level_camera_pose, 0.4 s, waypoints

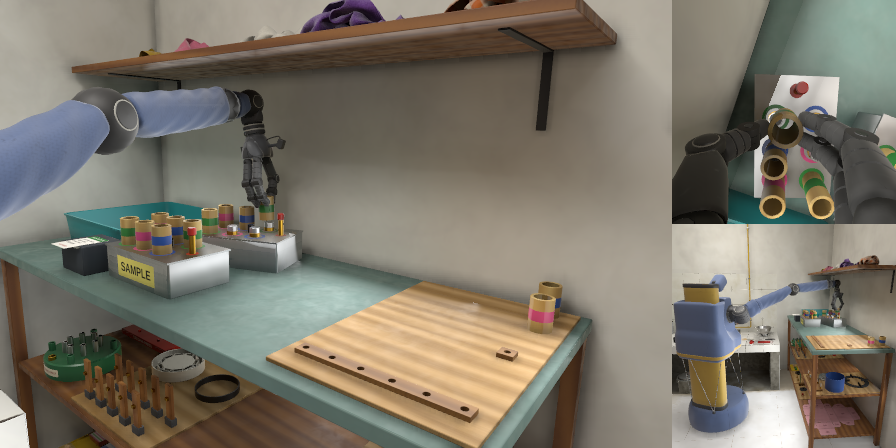R -194 191 1343, 17 98 -8, -36 -1 -93, 34, tips 0 -29 176, 15 28 178, -15 28 178. Base. Camera 372, 0 19 98, 100 -2 0
R451548586517598492464499407034t500500500i500500500m500500500 B500500500

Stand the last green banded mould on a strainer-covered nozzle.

R453547590517598494467500406019t500511497i500491497m500492498
